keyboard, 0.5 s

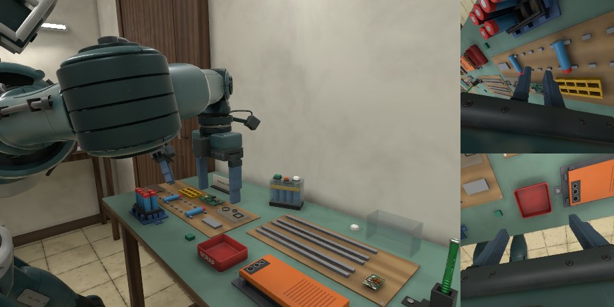R -31 189 536, 0 100 0, 62 0 -78, 99. L -209 268 871, 35 81 -47, 9 47 88, 20. Base. Camera 347, -1 21 98, 100 3 0

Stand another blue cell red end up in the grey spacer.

L> d11 f9 w17 i7 q14 j13
